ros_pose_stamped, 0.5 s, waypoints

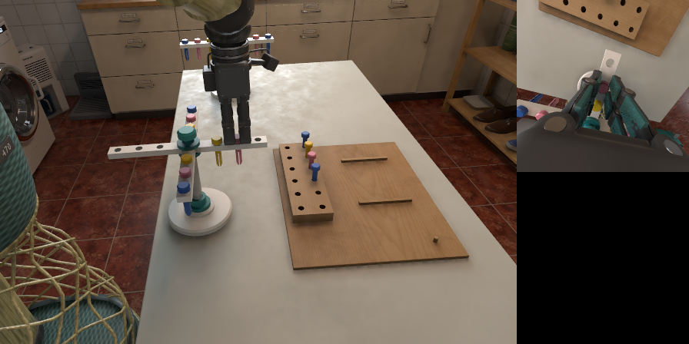R 632 -3 205, 1 0 -100, 0 -100 0, 17. Base. Camera 624 -602 573, 6 78 -62, 99 -10 -2
pose: {position: {x: 0.6324, y: -0.0028, z: 0.2054}, orientation: {x: 1.000, y: 0.001, z: 0.005, w: 0.000}}
gripper: {position: 0.0169}
base: {forward: 0.0000, left: 0.0000, turn_left: 0.000}

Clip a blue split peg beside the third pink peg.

pose: {position: {x: 0.6321, y: -0.0029, z: 0.2058}, orientation: {x: 1.000, y: 0.001, z: 0.004, w: 0.001}}
gripper: {position: 0.0301}
